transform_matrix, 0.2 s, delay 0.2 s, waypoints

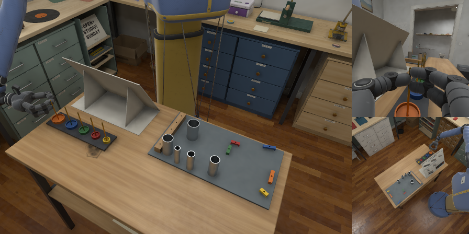R 367 -757 116, 41 91 0, 91 -41 0, 0, tips 0 -11 159, 15 8 160, -15 8 160. Base. Camera 1317 -474 853, -68 22 -70, 28 96 3
matrix: -0.002 0.910 0.414 0.367 -0.001 -0.414 0.910 -0.757 1.000 0.001 0.002 0.116; gripper: 0.000; thumb: 0.000 -0.011 0.159; index: 0.015 0.008 0.160; middle: -0.015 0.008 0.160
base: 0.000 0.000 0.000

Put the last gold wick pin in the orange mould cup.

matrix: -0.009 0.910 0.415 0.367 0.002 -0.415 0.910 -0.758 1.000 0.009 0.002 0.110; thumb: 0.000 0.003 0.149; index: 0.015 -0.004 0.153; middle: -0.015 -0.003 0.153
